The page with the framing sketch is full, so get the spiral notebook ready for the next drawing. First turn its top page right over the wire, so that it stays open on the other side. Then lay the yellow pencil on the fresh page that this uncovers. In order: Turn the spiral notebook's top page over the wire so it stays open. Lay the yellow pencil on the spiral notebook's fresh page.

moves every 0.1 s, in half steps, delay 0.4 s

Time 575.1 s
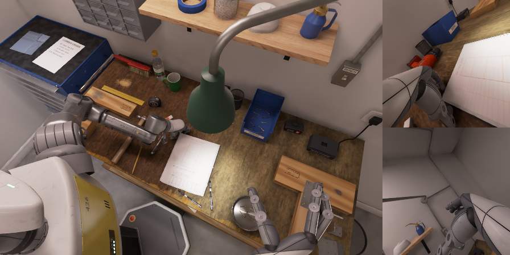C561 R540609274511514598594467494104t509490633i525612635m507613635r489613631e523672164 L471762381500600500412500452027t515479622i516419623m507453580r489457571e365687380

L495490491494500483500
L495486491493500479500i500502500
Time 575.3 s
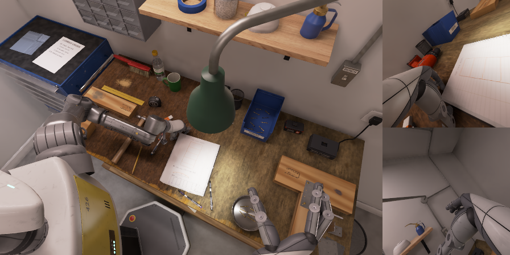C561 R540609274511514598594467494104t509490633i525612635m507613635r489613631e523672164 L471762381501600499413500452027t515479622i516418624m507453580r489457571e364688379

L497484491491494475500
L499484490491488474500
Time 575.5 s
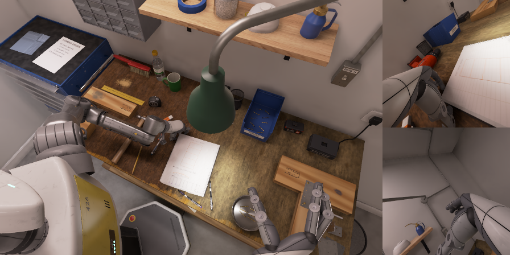C561 R540609274511514598594467494104t509490633i525612635m507613635r489613631e523672164 L471762380504600498413503452027t515479622i516418624m507453580r489457571e362688378

L502484487493480473500
L504486486496474476500i500500499
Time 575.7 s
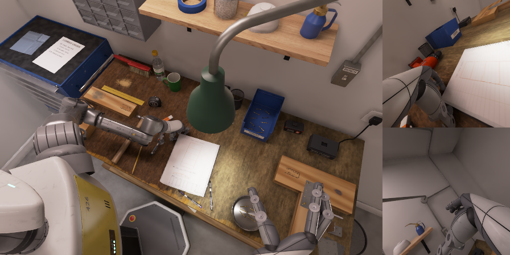C561 R540609274511514598594467494104t509490633i525612635m507613635r489613631e523672164 L471761379510599496413507451027t515479622i516419624m507453580r489457571e359688376

L506488485498470482500
L507488485500468487500
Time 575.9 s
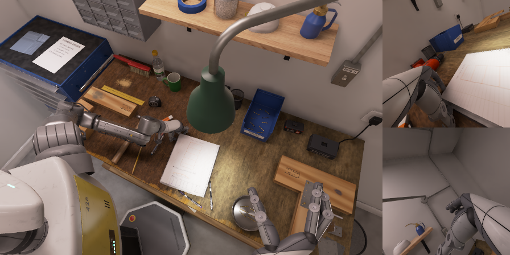C561 R540609274511514598594467494104t509490633i525612635m507613635r489613631e523672164 L471759378519598493415513449026t515479622i516419624m507453580r489457571e356690372

L508490487500468494500e516552418
L507492489501470497500i500501500e522542435
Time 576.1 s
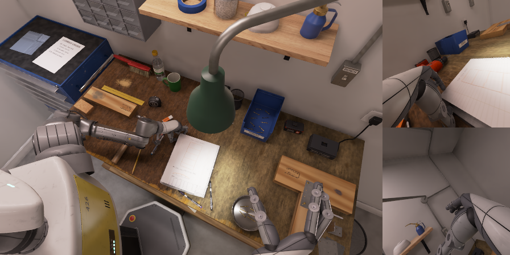C561 R540609274511514598594467494104t509490633i525612635m507613635r489613631e523672164 L472758377529595492421519442026t515479622i517420624m507453580r489457571e352694364

L504494492500482500500e517526462
hold
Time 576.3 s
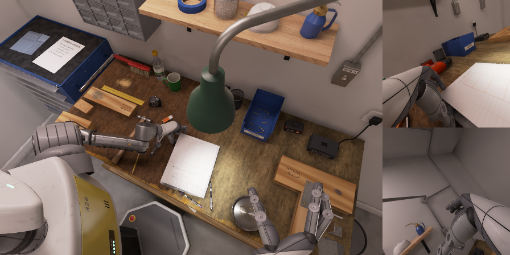C561 R540609274511514598594467494104t509490633i525612635m507613635r489613631e523672164 L472757376535594495429523434027t515479622i517419623m507453580r489457571e350700354

hold
L498500501
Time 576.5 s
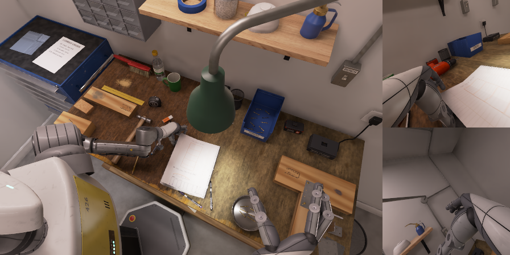C561 R540609274511514598594467494104t509490633i525612635m507613635r489613631e523672164 L473756375537593498435524428027t515479622i517419623m507453580r489457571e352706345

hold
hold
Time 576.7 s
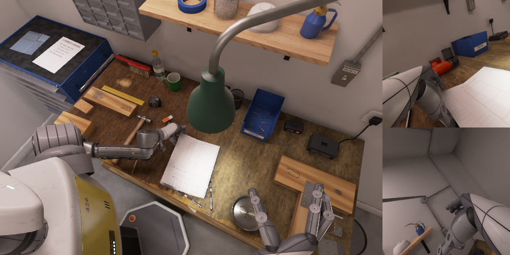C561 R540609274511514599594467494104t509490633i525612635m507613635r489613631e523672164 L474755374537593501441524423026t515479622i517420623m507453580r489457571e353709340

L504492501
L512484504
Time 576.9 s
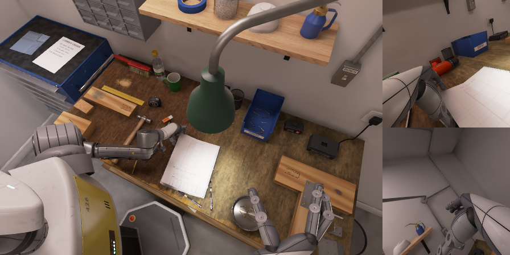C561 R540609274511514598594467494104t509490633i525612635m507613635r489613631e523672164 L474755375537593501441524423026t515479622i517420623m507453580r489457571e354709340

L521472505
L527464503
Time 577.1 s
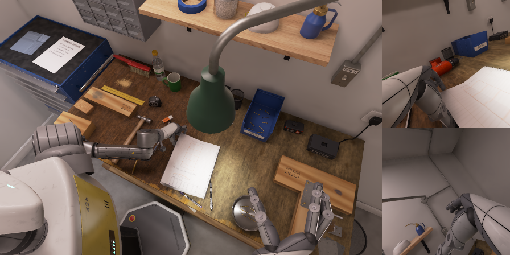C561 R540609274511514598594467494104t509490633i525612635m507613635r489613631e523672164 L474755375537593501441524423026t515479622i517420623m507453580r489457571e354709340

L534454499e532504531
L541444490e541508532
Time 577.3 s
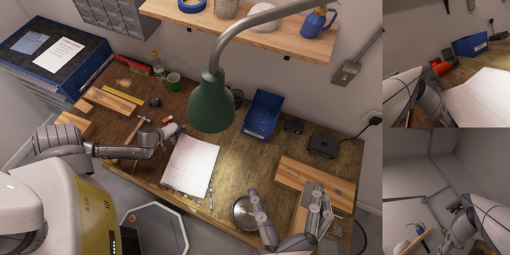C561 R540609274511514598594467494104t509490633i525612635m507613635r489613631e523672164 L474755375537593501441524423026t515479622i517420623m507453580r489457571e354709340

L547440484e553512530
L553444482e562516525
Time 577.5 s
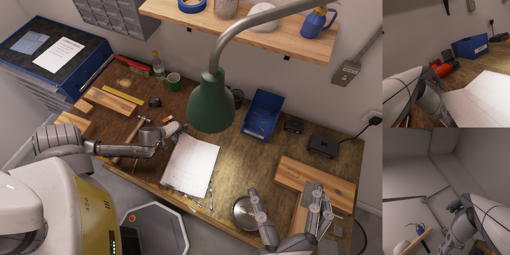C561 R540609274511514598594467494104t509490633i525612635m507613635r489613631e523672164 L477751376537593501441524423026t515479622i517420623m507453580r489457571e356709342

L558452478e570518520
L562458476e575520516
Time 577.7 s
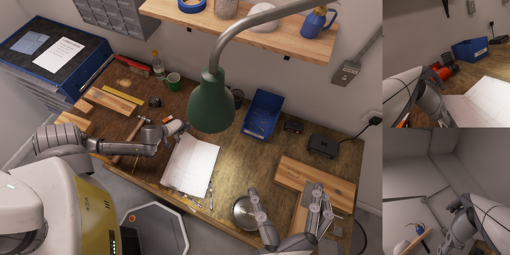C561 R540609274511514598594467494104t509490633i525612635m507613635r489613631e523672164 L481747375537593501441524423026t515479622i517420623m507453580r489457571e359710345

L564464476e582520512
L565468475e583520507
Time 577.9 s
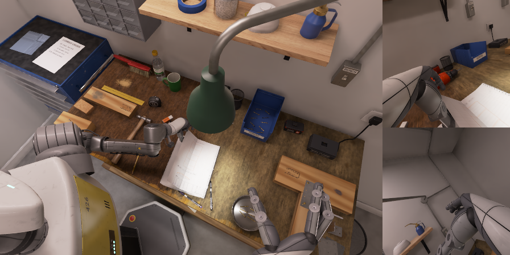C561 R540609274511514598594467494104t509490633i525612635m507613635r489613631e523672164 L486740374537593501441524423026t515479622i517420623m507453580r489457571e364711348

L568474476e585516502
L569476474e586514498
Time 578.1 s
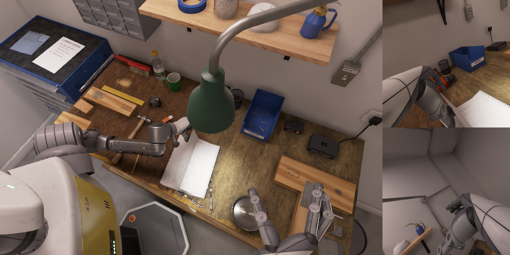C561 R540609274511514598594467494104t509490633i525612635m507613635r489613631e523672164 L493736371537593501441524423026t515479622i517420623m507453580r489457571e370713350

L569480474e585512496
L569486474e584510492
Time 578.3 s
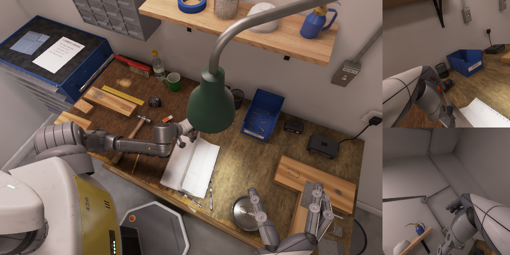C561 R540609274511514598594467494104t509490633i525612635m507613635r489613631e523672164 L500732369537593501441524423026t515479622i517420623m507453580r489457571e379715352

L571492473e581506491
L571498473e578504488
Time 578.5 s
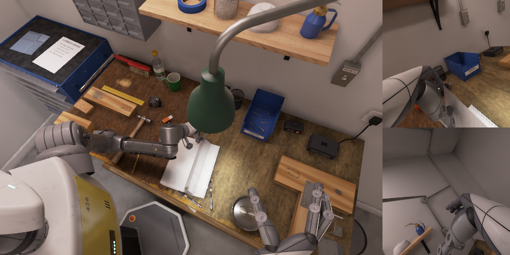C561 R540609274511514598594467494104t509490633i525612635m507613635r489613631e523672164 L507730366537593501441524423026t515479622i517420623m507453580r489457571e387717352

L569504474e573502485
L567512473e567500481
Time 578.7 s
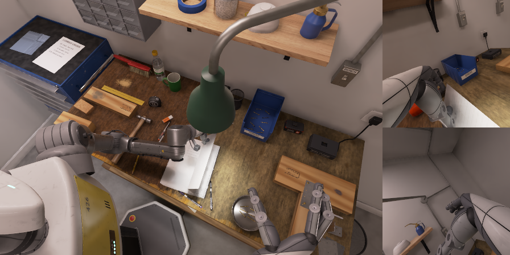C561 R540609274511514598594467494104t509490633i525612635m507613635r489613631e523672164 L515728364537593501441524423026t515479622i517420623m507453580r489457571e396718351

L553526456e550504468
L536540439e534510457
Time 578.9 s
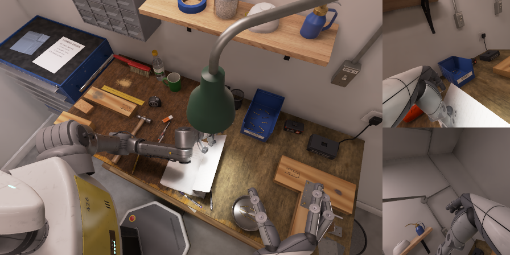C561 R540609274511514598594467494104t509490633i525612635m507613635r489613631e523672164 L523728361536593501441524423026t515479622i517420623m507453580r489457571e405719350

L519546428e517514452
L509548423e508514451
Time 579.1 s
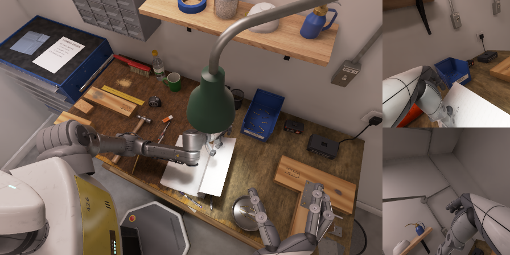C561 R540609274511514598594467494104t509490633i525612635m507613635r489613631e523672164 L530729358536593501441524423026t515479622i517420623m507453580r489457571e412719349

L499550424e499514449
L493550424e498508469
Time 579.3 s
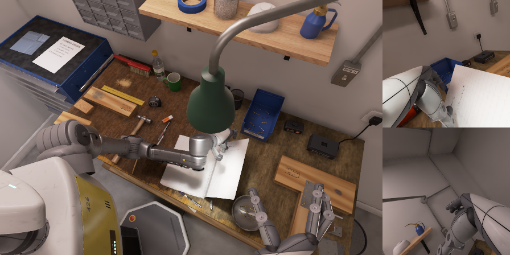C561 R540609274511514598594467494104t509490633i525612635m507613635r489613631e523672164 L536732353536593501441524423026t515479622i517420623m507453580r489457571e418719346

L489546432e499504490
L488540441e499502492
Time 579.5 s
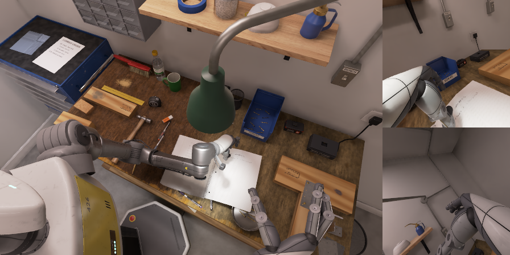C561 R540609274511514598594467494104t509490633i525612635m507613635r489613631e523672164 L538737345536593501441524423026t515479622i517420623m507453580r489457571e420721341

L489538455500500500500e498502494
L487536469e497500497
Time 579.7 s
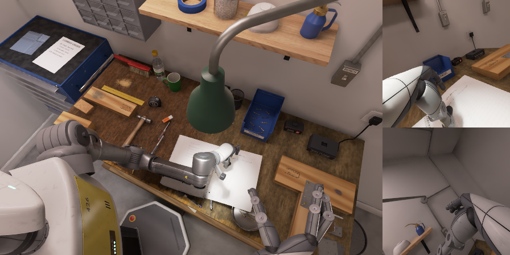C561 R540609274511514599594467494104t509490633i525612635m507613635r489613631e523672164 L538743337537593501441524423026t515479622i517420623m507453580r489457571e420722335

L483528487
L481518500
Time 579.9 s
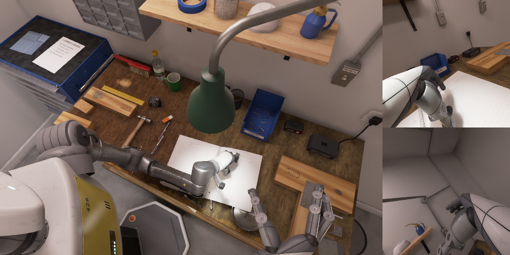C561 R540609273511514599594467494104t509490633i525612635m507613635r489613631e523672164 L537747330537593502441524423026t515479622i517420623m507453580r489457571e419723334

L474512509
L467512514
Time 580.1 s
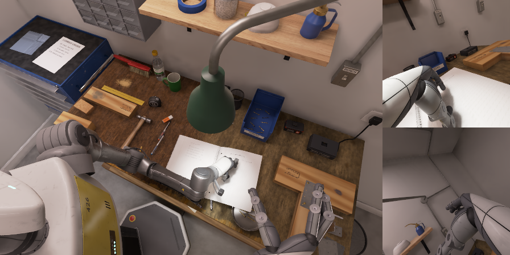C561 R540609274511514599594467494104t509490633i525612635m507613635r489613631e523672164 L536751326537593502441525423026t515479622i517420623m507453580r489457571e419723333

L461512516
L463512515t500503501
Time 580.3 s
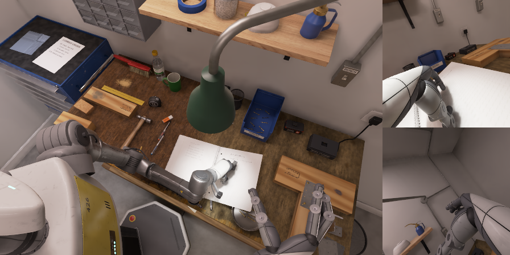C561 R540609274511514599594467494104t509490633i525612635m507613635r489613631e523672164 L534754325537593502441525423026t515479622i517420623m507453580r489457571e418723332

L476508510
Lt499504501
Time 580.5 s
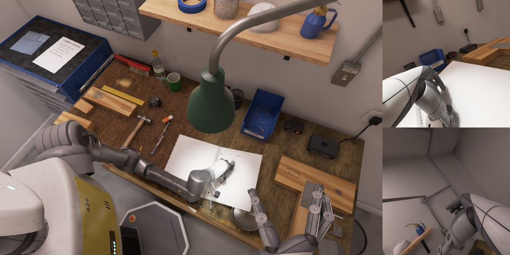C561 R540609273511514599594467494104t509490633i525612635m507613635r489613631e523672164 L531755325537593501441524423025t515477622i517420623m507453580r489457571e415723333

hold
Lt499504501
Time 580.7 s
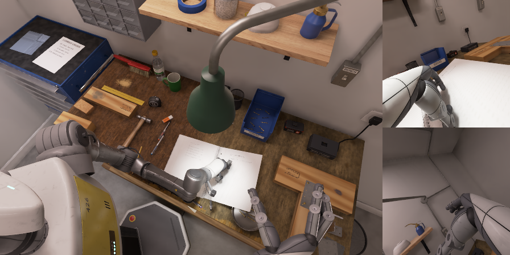C561 R540609274511514599594467494104t509490633i525612635m507613635r489613631e523672164 L529756326537593501441524423024t515477621i517420623m507453580r489457571e411724334

L494500502t500500501i500501500
L484484503504504499500t501496501i501505501
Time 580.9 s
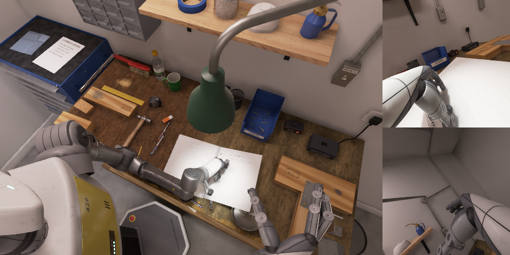C561 R540609274511514599594467494104t509490633i525612635m507613635r489613631e523672164 L526757328537593501441524423025t515478622i517420623m507453580r489457571e409724334

L468464507506508498500t501492501i501508501e476494528
L445444513510514499500t502489500i501510500e454488544
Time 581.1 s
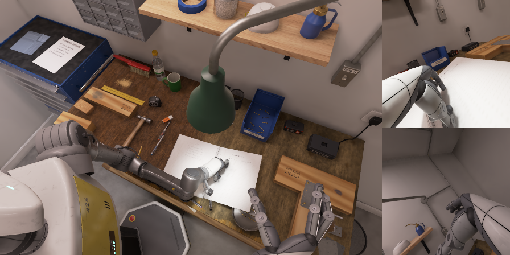C561 R540609274511514599594467494104t509490633i525612635m507613635r489613631e523672164 L526757328537593501441524423025t515478621i517420623m507453580r489457571e408724334

L423436516515518499500t502489500e432482553
L403450519516522499500t501495500i501506500e410474559
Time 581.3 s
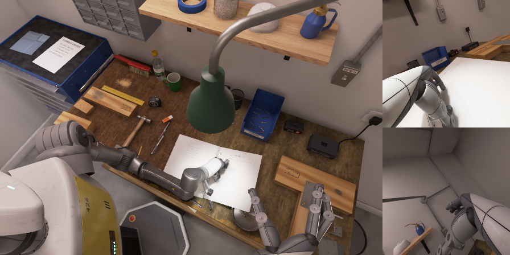C561 R540609274511514599594467494104t509490633i525612635m507613635r489613631e523672164 L525756328537593501441524423025t515478622i517420623m507453580r489457571e408724334

L393466522516524499500t501496500i501505500e395464564
L390480524516524499500t501495498i501506498m500500499r500500499e386454563
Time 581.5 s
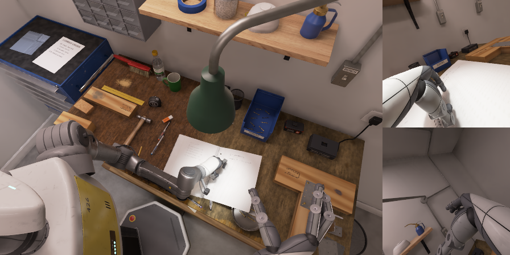C561 R540609274511514599594467494104t509490633i525612635m507613635r489613631e523672164 L522752328537593502438527426017t516473623i518426624m507453580r489457571e405723337

L389486522516524499500t500498500i500501500m500499500r500500501e385442559
L387488522516524499500i499500500r500500501e382428558
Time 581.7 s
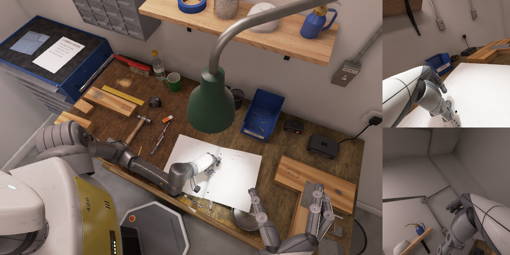C561 R540609274511514599594467494104t509490633i525612635m507613635r489613631e523672164 L516747330538593504435530430009t517467622i518430624m507453580r489457571e398721342

L387486522516524499500m500500501e386416555
L387488522516522499500t500501500i500501500e391406551
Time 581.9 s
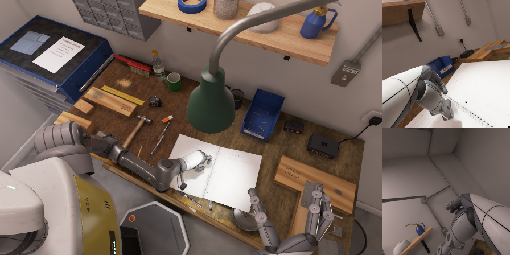C561 R540609274511513599594467494104t509490633i525612635m507613635r489613631e523672164 L502742333539592507428535440004t517464622i519434624m507453580r489457571e387718349

L388488524516522499500r500500499e396396547
L388488524516524499500e402384542
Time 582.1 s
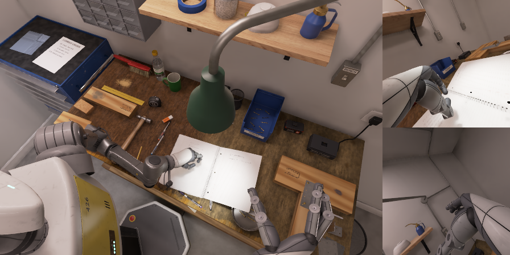C561 R540609274511514599594467494104t509490633i525612635m507613635r489613631e523672164 L493742334540591509425538446001t518462621i519436623m507453579r489457571e375712355

L389490522515524499500e414376538
L391500521513526506500e435370544
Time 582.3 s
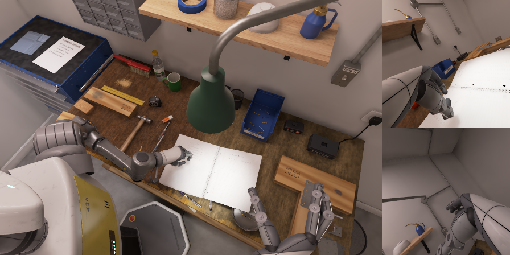C561 R540609274511514599594467494104t509490633i525612635m507613635r489613631e523672164 L479740337542590511420542458003t517463622i518434624m507453580r489457572e363704360

L393510520509528514500e460370550
L405520520503528520500e487382555
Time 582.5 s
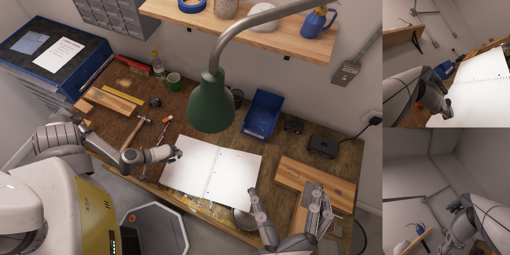C561 R540609274511514599594467494104t509490633i525612635m507613635r489613631e523672164 L470739339543590513418544464003t517463622i519435624m507453580r489457572e352693365

L420528519498526526500
L429532521496526531500
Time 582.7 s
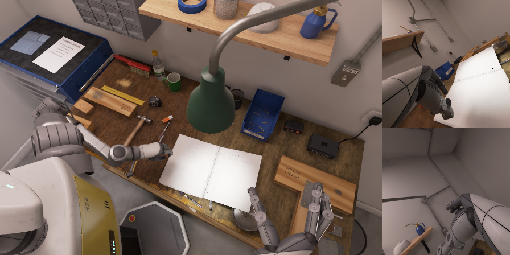C561 R540609274511514599594467494104t509490633i525612635m507613635r489613631e523672164 L456737342544589514415546476003t517464622i519435624m507453580r489457571e342680369

L432532517496524531500
L433532515496524531500
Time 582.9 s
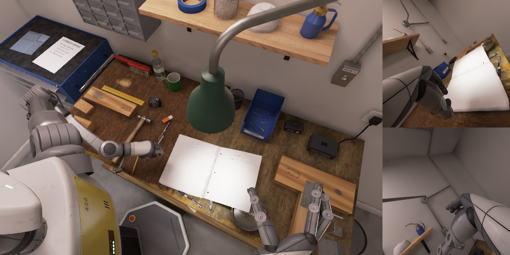C561 R540609274511514599594467494104t509490633i525612635m507613635r489613631e523672164 L445739344540591512410542487003t517464622i519435624m507453580r489457571e338667374

L433532515495524529500t500502500i500498500
L443526513497520527500
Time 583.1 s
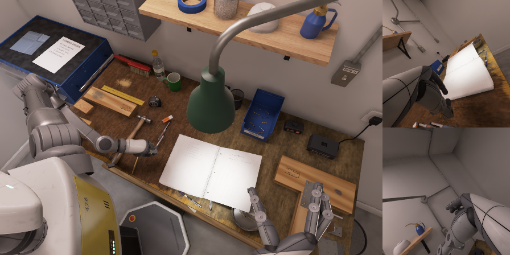C561 R540609274511514598594467494104t509490633i525612635m507613635r489613631e523672165 L437742346532594508406533495003t517464622i519435624m507453580r489457571e338656379

L455522509497516522500e527472522
L468514507497512516500e520480516
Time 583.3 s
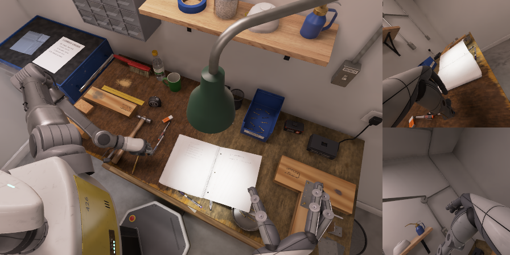C561 R540609274511514598594467494104t509490633i525612635m507613635r489613631e523672165 L430746348522597504402522503003t517464622i519435624m507453580r489457571e340648384

L478508503499508509500e511488509
L489502500499504504500
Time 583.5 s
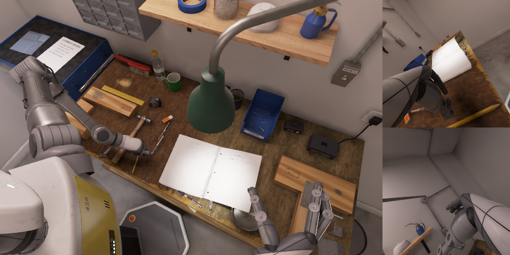C561 R540609274511514598594467494104t509490633i525612635m507613635r489613631e523672165 L425749349515599502402514509004t517464622i519435624m507453580r489457571e343642387

hold
L497498499
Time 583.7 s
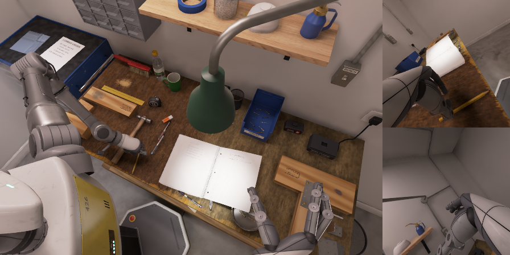C561 R540609274511514598594467494104t509490633i525612635m507613635r489613631e523672164 L418752350505600500401505516006t517465622i519433624m507453580r489457571e345639389

hold
hold
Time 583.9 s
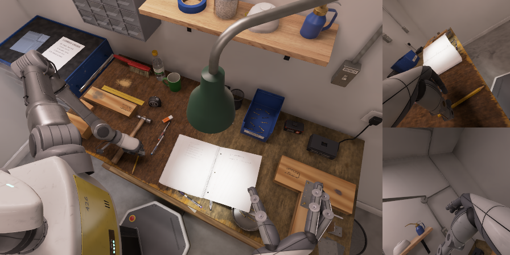C561 R540609274511514598594467494104t509490633i525612635m507613635r489613631e523672164 L417753350503600499402503519006t517465622i519433624m507453580r489457571e346638390

L495522493
L493544486
L494544487
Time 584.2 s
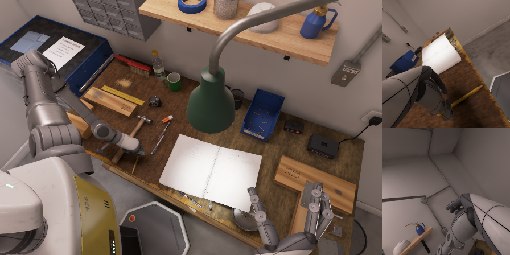C561 R540609274511514598594467494104t509490633i525612635m507613635r489613631e523672164 L416752350502600499402502519006t517465622i519433624m507453580r489457571e347638390

L494532494
L497520499
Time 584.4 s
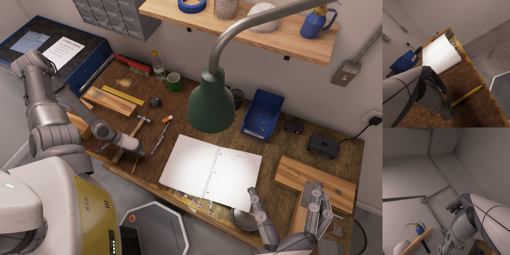C561 R540609274511514598594467494104t509490633i525612635m507613635r489613631e523672164 L416753350502600499402502519006t517465622i519433624m507453580r489457571e347638390

L499512498
L499504498
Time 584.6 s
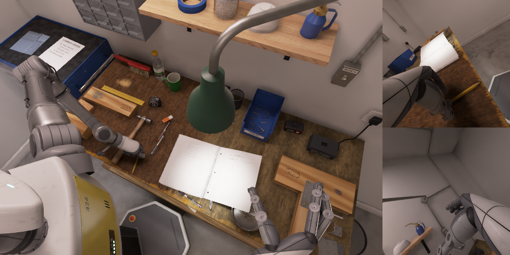C561 R540609274511514598594467494104t509490633i525612635m507613635r489613631e523672164 L416758349502600499402502519006t517465622i519433624m507453580r489457571e345643388

hold
Lt500499500i499501500
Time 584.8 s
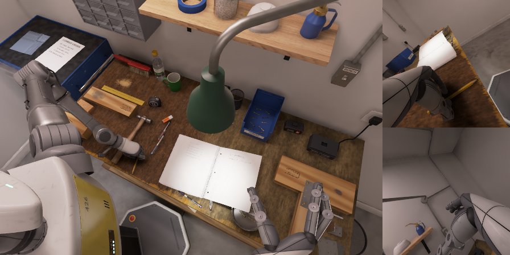C561 R540609274511514598594467494104t509490633i525612635m507613635r489613631e523672164 L415761349502600499402502519006t517465622i519433624m507453580r489457571e343647387

Lt501495500i500504500
hold
